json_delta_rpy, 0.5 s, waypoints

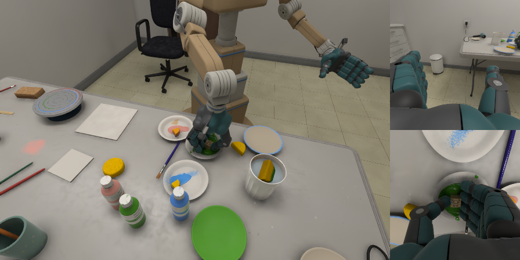R 573 -452 29, -4 -3 -100, -81 -59 6, 22, tips 0 -24 179, 43 24 183, 14 24 183, -14 24 183, -43 24 183. L 559 319 98, 81 -58 -9, -58 -81 1, 156, tips 0 97 180, 43 -93 183, 14 -93 183, -14 -93 183, -43 -93 183. Camera 959 -724 589, -61 33 -72, 47 88 1

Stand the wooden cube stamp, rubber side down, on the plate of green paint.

{"right": {"position": {"x": -0.5, "y": 0.2, "z": 0.1}, "grip": 0.15, "thumb": {"thumb_x": 0.0, "thumb_y": -1.0, "thumb_z": 0.0}, "index": {"index_x": 0.0, "index_y": 1.0, "index_z": 0.0}, "middle": {"middle_x": 0.0, "middle_y": 1.0, "middle_z": 0.0}, "ring": {"ring_x": 0.0, "ring_y": 1.0, "ring_z": 0.0}, "little": {"little_x": 0.0, "little_y": 1.0, "little_z": 0.0}}, "left": {"position": {"x": 0.1, "y": -0.5, "z": 0.1}}}
